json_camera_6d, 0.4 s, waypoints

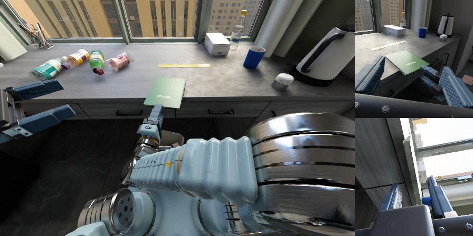R -71 -22 460, 15 -76 63, -1 -64 -77, 47. L -271 -47 272, 76 -45 47, 64 65 -40, 94. Camera 1105, 0 -64 -77
{"right": {"position": [-0.071, -0.022, 0.460], "rotation": [-0.989, -0.109, 0.098, -0.006, -0.641, -0.768], "gripper": 0.047}, "left": {"position": [-0.271, -0.047, 0.272], "rotation": [0.126, -0.605, -0.787, 0.641, 0.655, -0.401], "gripper": 0.094}}

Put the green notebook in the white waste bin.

{"right": {"position": [-0.061, -0.067, 0.498], "rotation": [-0.989, -0.109, 0.101, -0.007, -0.642, -0.767], "gripper": 0.036}, "left": {"position": [-0.271, -0.047, 0.273], "rotation": [0.127, -0.605, -0.786, 0.641, 0.655, -0.400], "gripper": 0.094}}
